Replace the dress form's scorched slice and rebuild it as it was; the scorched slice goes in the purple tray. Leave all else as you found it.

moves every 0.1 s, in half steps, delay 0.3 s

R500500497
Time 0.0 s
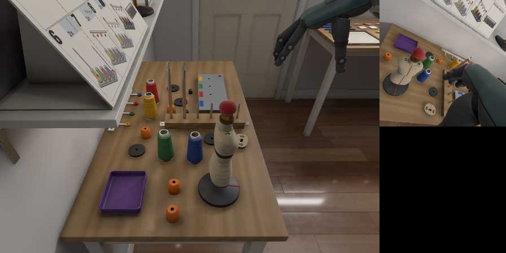C539 R562555368500600499406500533096t515488623i521606624m504606625r487607622l472604602e633538420

hold
Ri501500500r500489501l500498501
R502498496i502500500m501500500r500458494l502476507
Rm502500500r502437467l506446496
Rm502500500r503449447l507439468
Ri501500500r502476456l505460455
Rr501496479l501489465
Rl500501483
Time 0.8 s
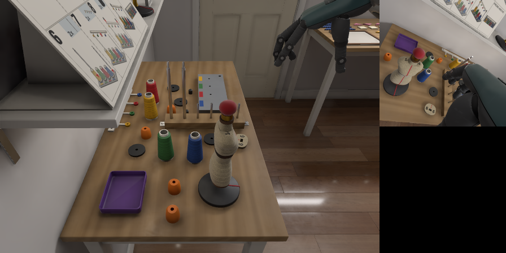C539 R562555368500600499406501533096t515488623i523605624m505606625r488563614l474578609e633538420

Rr500500498l500501494
R502494499r500501496l501500496
R502482499e501484502
R502464496r500500498e501464502
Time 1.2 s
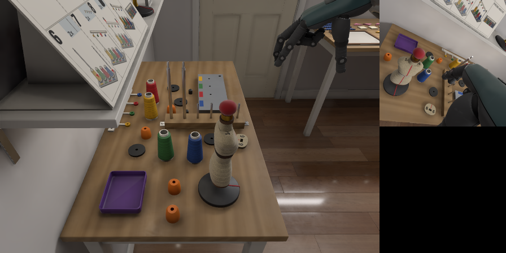C539 R562555367500600499406501533096t515488623i524605624m506606625r490539570l478539563e633538420

R502448496r500500499e501450502
R502442496e500448500
R500440497e500448500
R500446497e500450500
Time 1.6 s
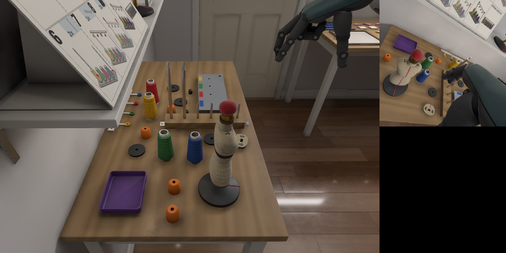C539 R562551368500600499406501533096t515488623i524605624m506606625r490540567l479539559e633534420

R502456496e502456503
R502472496e503468505
hold
hold
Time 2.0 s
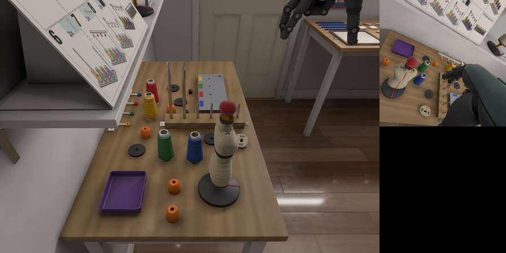C539 R562539368500600499406501533096t515488623i524605624m506606625r490540566l479539559e633523420

hold
hold
R502496496
B501501501
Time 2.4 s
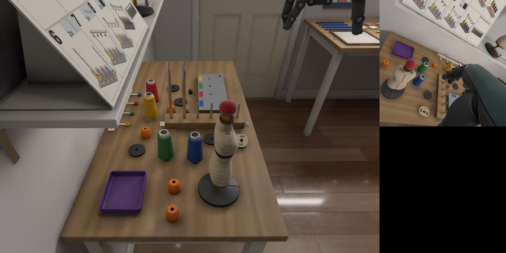C539 R562536368500600499406501533096t515488623i524605624m506606625r490540566l479539559e633519420

B506507504
B515517509
B524529514
B531539519
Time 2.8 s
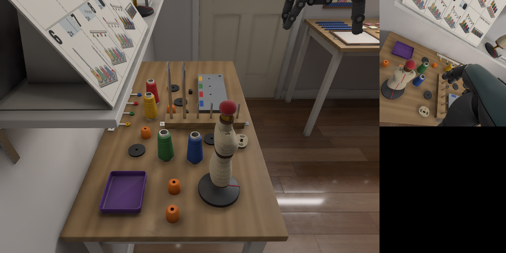C539 R562536367500600499405500533096t515488623i524605624m506606625r490540566l479539559e633519420

B537546523
B541550526
B542552526
B541552526
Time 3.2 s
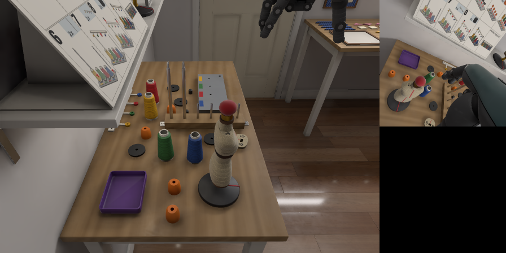C539 R546536354500600499404501529096t515488623i524605624m506606625r490540566l479539559e617519411

B539549524
B535543522
B529536519
B522527514
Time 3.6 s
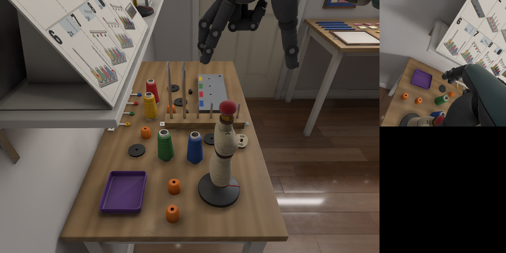C539 R519536330500600499402501521096t515488623i524605624m506606625r490540566l479539559e587519393

B514517509
hold
hold
hold
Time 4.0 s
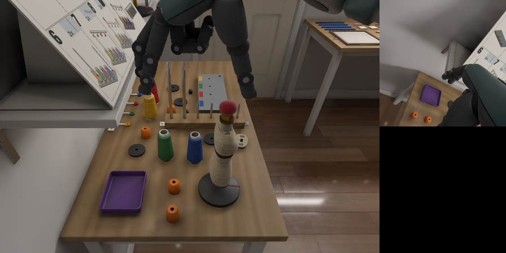C539 R503536312501600499401501517096t515488623i524605624m506606625r490540566l479539559e566519377

hold
hold
hold
hold
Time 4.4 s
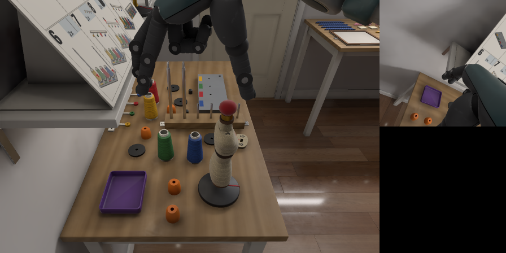C539 R503535312500600499401500516096t515488623i524605624m506606625r490540566l479539559e564519376

hold
hold
hold
R503500500500504500500i500498501
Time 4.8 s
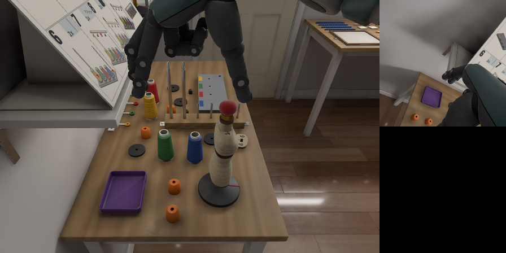C539 R502536311501600499401501516096t515488623i524605624m506606625r490540566l479539559e563519375

R508506511500528497500t500506501i500491501m500494500
R515514528498556494500t500511501i500486501m500488500e510470500
R522522545497584492500t500511501i500488500m500488500e523436498
R529526558494604492500t500512500i500490499m500488500e534416496
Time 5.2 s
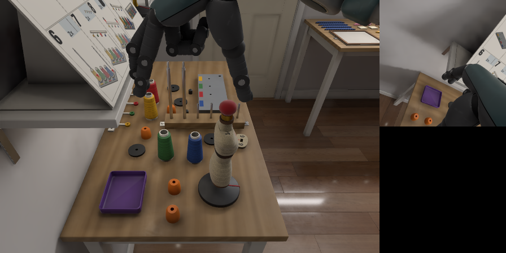C539 R503536312501600499402501519096t515488623i524604625m506606625r490540566l479539559e563519375

R532528566491614491500t500512500i500496500m500489500e534414489
R531528569490618493500t500506500i500495500m500495500e536418485
R531528569489618495500t500505500m500495500e536422482
R534530569489618498500t500507500i500495500r500500499e535434483
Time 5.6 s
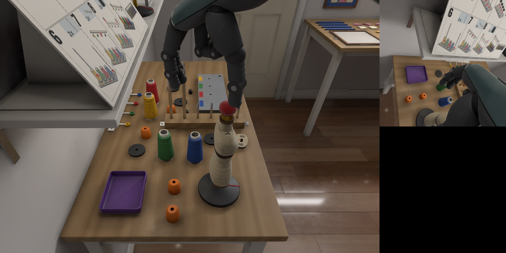C539 R507541322505600494431508572072t515502624i524588625m506591625r490540566l479539559e567508375

R536530568488618501500t500502500i500499500m500498500e528466498
R537530567490618502500t500507500i500496500m500496500e522502514
R536532565491618504500t500498500i500501500m501500500e522524528
R537532562490616507500e530528535
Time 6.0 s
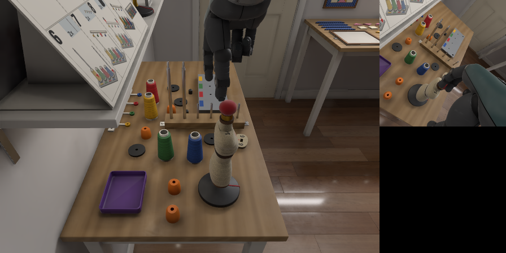C539 R513547336498599483506517598058t515511624i524584625m506585625r490540566l479539559e575492372

R537532559491616509500m500501500e537536542
R536530555494612509500e543542543
R531526547497596510500e541538537
R521518534499574508500e534526527
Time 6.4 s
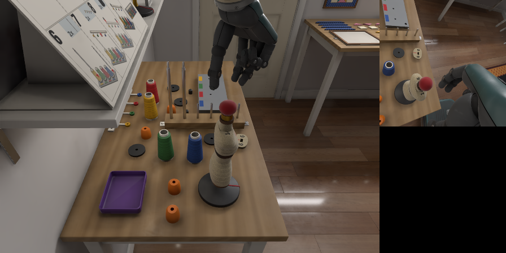C539 R519553349481597485575525561058t515510624i524584625m507584625r490540566l479539559e580495376

R512508516501542504500
R505502504
hold
hold
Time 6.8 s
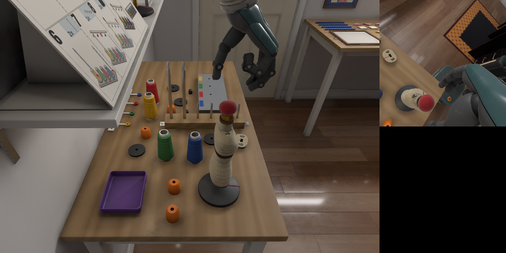C539 R524558359469595498595531505059t515510624i524584625m506584625r490540566l479539559e588501384

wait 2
R504498495
hold
R504498495
hold
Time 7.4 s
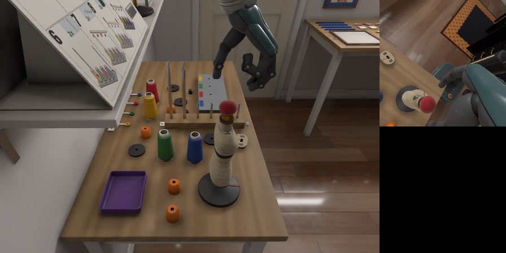C539 R524558359469595499595531503059t515510624i524584625m506584625r490540566l479539559e589502384

hold
hold
R498520497
R495544496
R492560496
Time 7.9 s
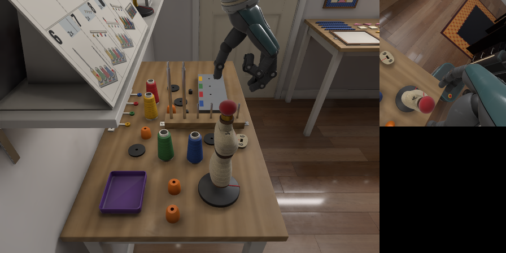C539 R524558359469595499595531503059t515510624i524584625m506584625r490540566l479539559e589502384

R492560496
R495552496
R499540496
R503522498
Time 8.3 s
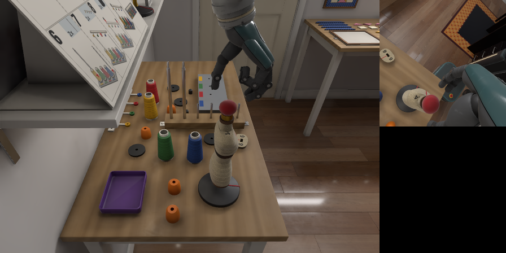C539 R523566359470595499595531503059t515510624i524584625m506584625r490540566l479539559e587504385

hold
hold
hold
R501498494498532501500t500503500i500497500m500497500
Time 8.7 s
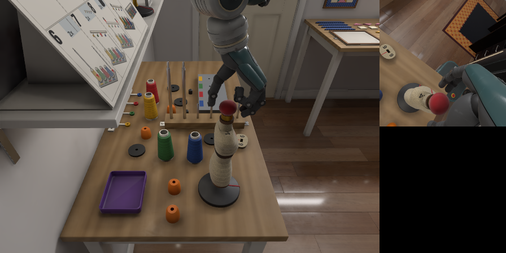C539 R522574359469595499595531503059t515510624i524584625m506584625r490540566l479539559e585507385

R500498493498568501500t500505500i500495500m500495500e503520508
R500498493500596500500t500505500i500495500m500495500
R498500494500608500500t500505500i500498500m500498500
R497498492501614502500t501515498i500493499m500493498r500500498l500500498e522528517
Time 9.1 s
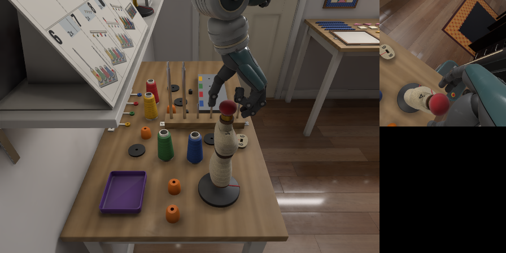C539 R522574359469595501595531496059t515510624i524584625m506584625r490540566l479539559e586508385

R500498493501616502500t500502500i500498500m500498500r500500501l500500501e528532519
R499498496498616501500t500497500i500500501m500501500r500500501l500500501
R497498495498616501500i500503501m500503501
R495498496500616503500i500501500
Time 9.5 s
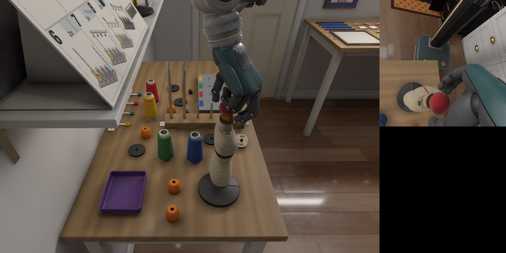C539 R522574358478595521569531434045t515518624i524578625m506578625r490540565l479539559e588512388

R495500496501616502500
R496498498500616500500
R497498500498614501500
R497498500498602501500
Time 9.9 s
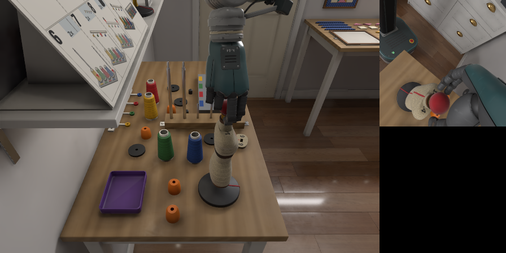C539 R522574358500595531499531405048t515515624i524578626m506578625r490540566l479539560e595516391

R500498500498584501500
R500498497500550500500
hold
hold
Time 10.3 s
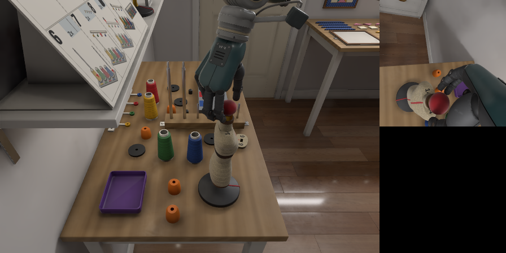C539 R521574358522595521432531433048t515515624i524578625m506578625r490540566l479539560e602518393

hold
R502500499t500503500i500497500m500497500
R500502500501500502500t500505500i500495500m500495500
Rt500505500i500495500m500495500
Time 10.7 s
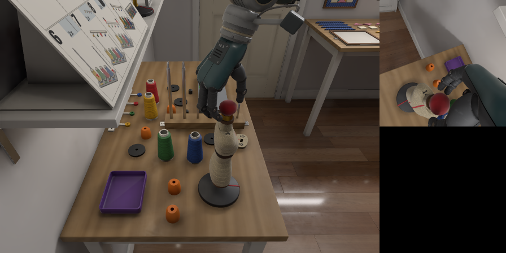C539 R521574358526595516419531450048t515515624i524578625m506578625r490540566l479539560e603518393

Rt500504500i500495500m500495500
Rt500504500i500495500m500495500
Ri500495500m500495500
Rt500499500i500495500m500495500
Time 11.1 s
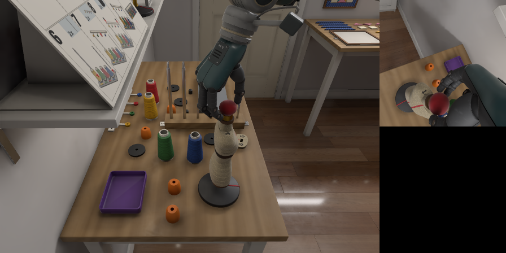C539 R521575359526595516419530450040t515519624i524574625m506574625r490540566l479539560e603518393

Ri500499500m500495500
R503502498t500505499i500497499m500498499
R503504498t501516497i499494498m500495498r500500497l500500498
Rt501523495i499489497m500491496l501500497
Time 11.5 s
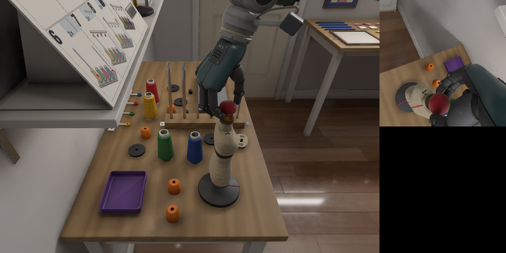C539 R521575359526595516419530450034t515520624i524569626m506569626r490540566l479539560e603518393

Rt502523494i499489497m500490496r500500497
Ri499488497m500489496r500500497l501501497
Rt502522494r500500497
Rr500500497l500500498
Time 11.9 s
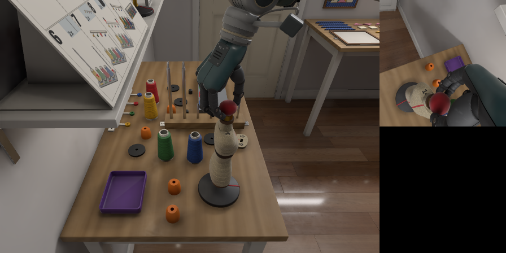C539 R521575359526595516419530450029t515523624i524568625m506567625r490540564l479539557e604518393

R503500498500500500500i498489497r500500497l500500498
R503502498500498500500
R503502498500484500500r500501497l500501498
R503502498500470500500
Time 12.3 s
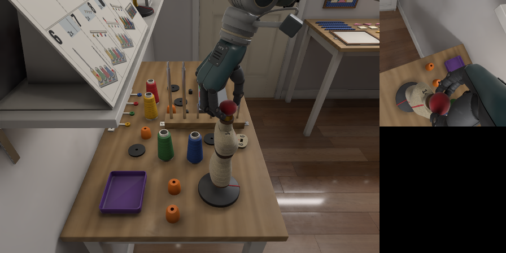C539 R521575359526595516419531450029t515523624i524567625m507567625r490540561l479540555e603518393

R502502496500460500500
R504502495500458500500t499522494r500501499l500501499
R504502495500458500500
R504502495500458500500e490494497
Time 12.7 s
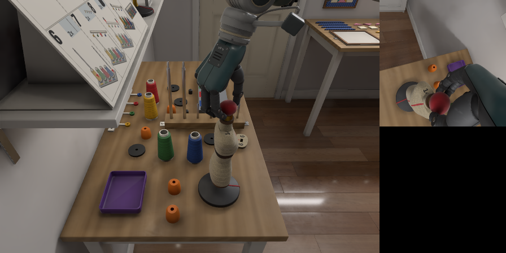C539 R521575359524595520426531440029t518523624i524567625m507566625r490541558l479541552e603518393

R505502497500454500500m499491497r499501499l500501499
R505502497500448500500
R505500497500424500500
R507498495499400498500
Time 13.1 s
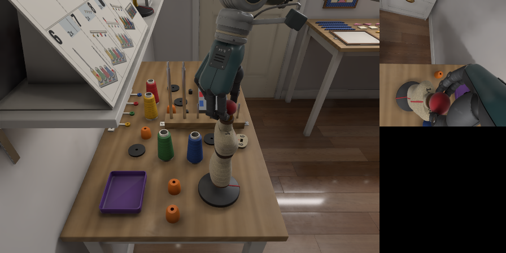C539 R521575359517595526447531421028t517523624i524567625m506566625r490541557l478541552e600518392

R508498497499384498500
R508498497499380498500e462492488
R509498499500378500500e464490487
R507498500502380499500e466492487
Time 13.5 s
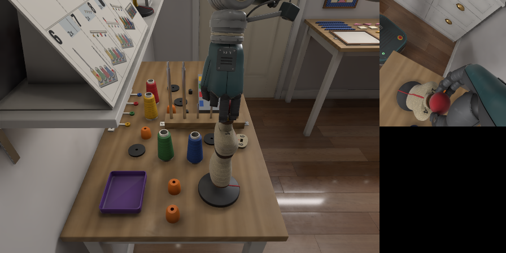C539 R521575358501595531498531405028t516523624i524567625m506567625r490542556l478542551e596517391

R507498500502380499500
R506498501500378497500
R506496501500378497500e481494491
R504496502500380497500
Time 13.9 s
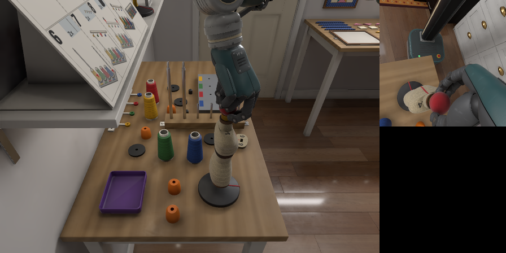C539 R522575358477595521570532436028t516523624i524567625m506567625r490542556l478542551e589516389

R502496503500380500500
R502496503499378498500e507500503
R501496502502378499500
R498496501502380499500
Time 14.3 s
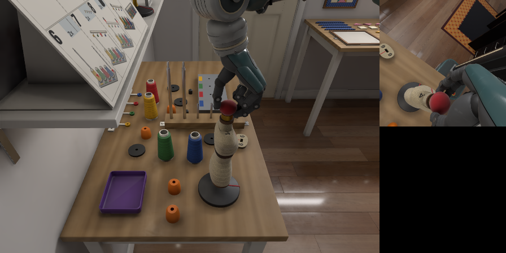C539 R522575358469595497594531510028t516523624i524567625m506567625r490542556l478542551e585515387

R498496501502380499500t499522494r500501499e528508512
R497496500502378499500
R497496500502378499500
R496496498500378500500e542514514
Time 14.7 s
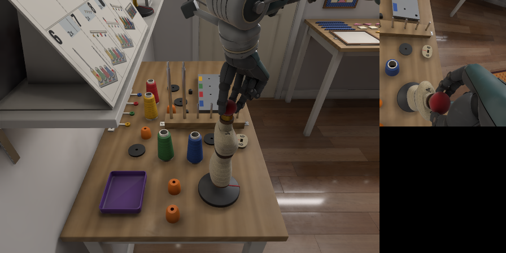C539 R522575359482595474555531577028t516523624i524567625m506567625r490542556l478542551e588516389

R496496498500380500500
R497496495501380502500
R497496495501380502500
R498496494501378502500
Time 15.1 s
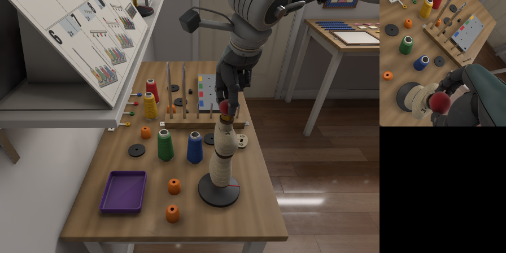C539 R522575359508595469478532592028t514524624i524568625m506567625r490543556l478542551e595518391

R497496492500378500500e526514506
R497496492500382500500e521510505
R500496493498394501500e511506502
R500496493498414501500
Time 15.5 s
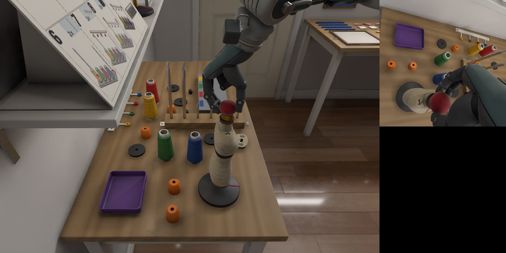C539 R522575359528595486416531544028t514524624i524568625m506567625r490543556l478542551e603522394

R499496496498448501500t502521495i498488497m500489496
hold
hold
hold
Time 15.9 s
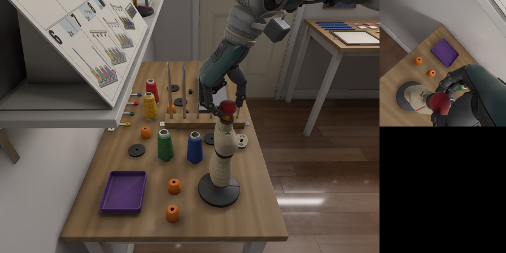C539 R521575359531595505406532486028t514524624i524568625m506567625r490543556l478542551e604523394

Rt500511497i499494498m500494498
Rt500500499i500501500m500499500
Rt500499500m500501500
Rt500499500i500502500m500502500
Rt500499500i500502500m500502500
Rt500498500i500503500m500503500
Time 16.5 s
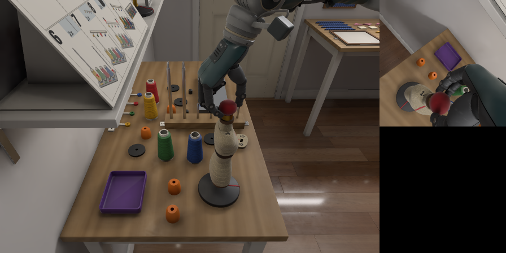C539 R521575359530595507408531477031t515522624i524569626m506568626r490543556l478542551e604524394

Rt500494500i500507500m500507500r500499504l500498503
Rt500495500l500499503
Rt500498500r500498507l500499503
Ri499501499r500499503l501498504
Rm501500499r500500502
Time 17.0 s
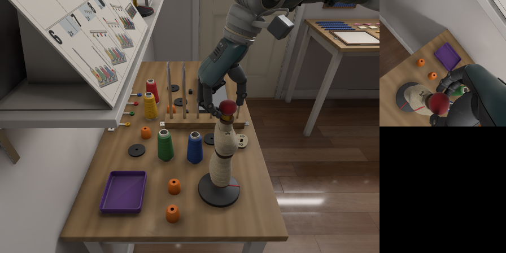C539 R521574359530595507408531478038t515519624i524573626m506572626r490542556l478542551e604524394

Ri500499500r500500502l501499503
R503500498500516500500l501500503
R503500500500548500500r500500502l500500502
R503498500500580500500r500500502l500500502
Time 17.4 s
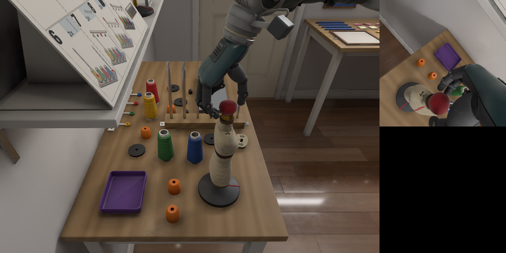C539 R521574359530595507408531478045t515517624i524577625m506576626r490541562l478539556e604524394

R504498502501602502500
R506498501501614502500e490486497
R506498501500618500500r500499501
R504496499500618500500
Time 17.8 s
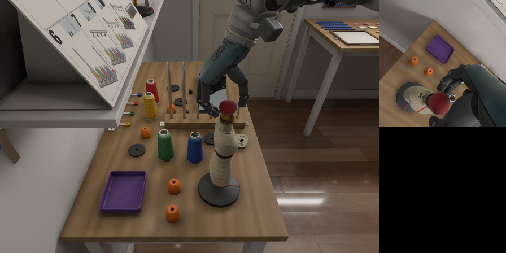C539 R521575359531595498405531506044t515517624i524576625m507576625r490541564l478539559e605524394

R504498499500618500500
R506498498501618502500e462478488
R508498497500618500500
R508498497500620500500
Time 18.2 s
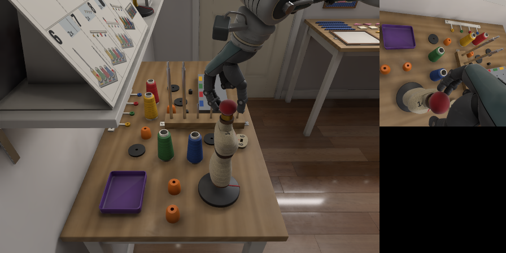C539 R522574359520595476439531573044t515517624i524576625m507576625r490540566l478539560e601521393

R507500495500620500500e464486487
R505500494501618502500e465486485
R505498494501618502500e472490488
R505498494500618500500e480498492
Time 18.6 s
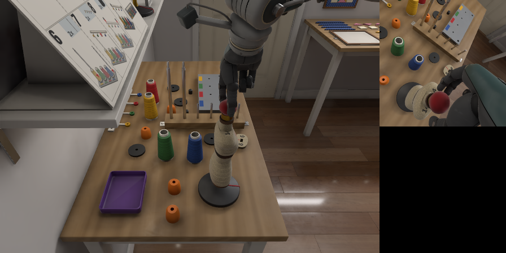C539 R522574359496595469512531594044t515517624i524576625m507576625r490540566l478539560e593517390

R503498493498618501500e483500493
R503498493498618501500
R501498492500618500500
R501500492500618500500e504502502
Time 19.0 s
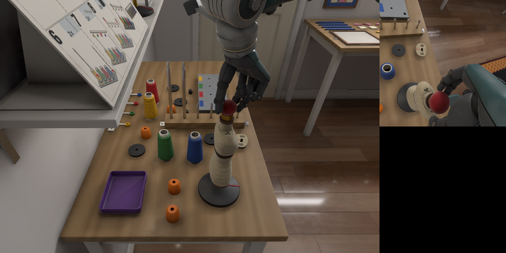C539 R522574358474595482578531554044t515517624i524576625m507576625r490540566l478539560e586515388

R500500493501618502500
R499498496501618502500
R499498496500618503500
R498500497498618501500e531506512
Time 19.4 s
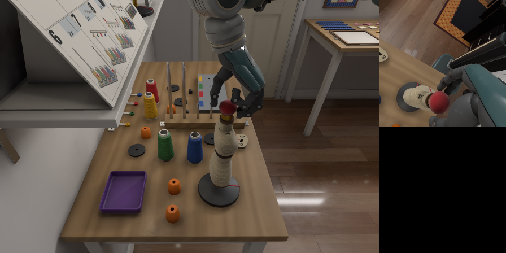C539 R522574358470595507593531479044t515517624i524576625m507576625r490540566l478539560e585515387

R497498495498618501500
R495498496500618500500
R498498497501618502500e541508513
R497498500501618502500
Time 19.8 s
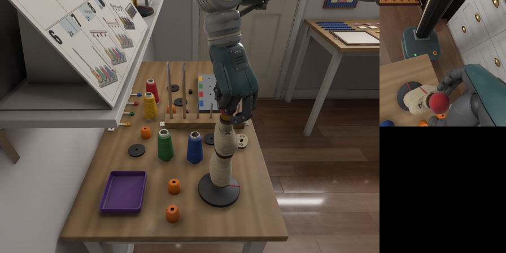C539 R521574358482595525555531423044t515517624i524576625m507576625r490540566l478539560e590516389

R500498500500616503500
R498498501498608501500e537502508
R500498500498596501500
R499498498500568500500
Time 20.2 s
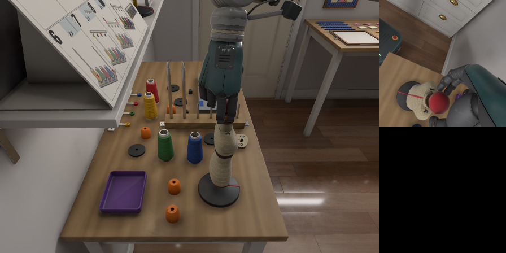C539 R521574359510595530471531410044t515517624i524576625m507576625r490540566l478539560e598517392

R500498497500534500500
hold
hold
R503500498t500503500i500497500m500498500
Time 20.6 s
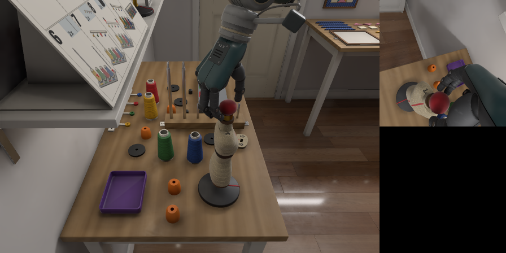C539 R521574359526595517421531446044t515517624i524576625m507576625r490540566l478539560e603518393

Rt500505500i500495500m500496500
Ri500495500
Rt500504500i500495500m500496500
Rt500504500i500495500m500496500
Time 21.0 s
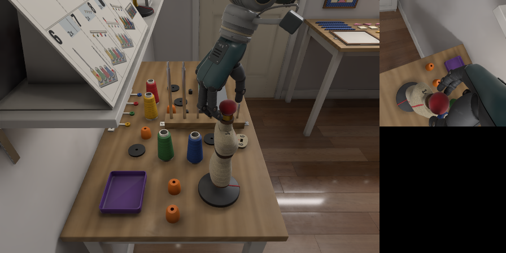C539 R521574359526595516419531450043t515517624i524576625m507576625r490540566l478539560e603518393

Ri499500500m500496500
Rt500499500m500496500
R503498498501496502500t500505499i499496499m500499500
R504500495501468502500t501511498i499492499m500497499r500500497l501500497
R504502495502434499500
